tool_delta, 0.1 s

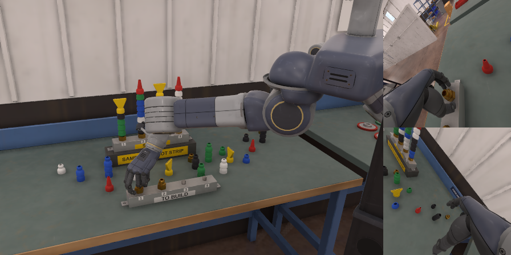R 400 449 1373, 0 100 0, -74 0 67, 96, tips 15 -12 123, 24 105 124, 6 106 125, -10 40 66, -21 39 60. L -164 646 974, -2 100 -1, 65 2 76, 40, tips 15 -19 124, 24 -74 125, 6 -74 125, -10 -41 66, -21 -39 59. Base. Camera 1555, 1 40 92, 100 -2 0

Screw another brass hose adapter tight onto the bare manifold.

R500500500500500500500t500500500i500500500m500500500r500500500l500500500 L501500500500500490500t500500500i500500500r500500500l500500500 B500500500
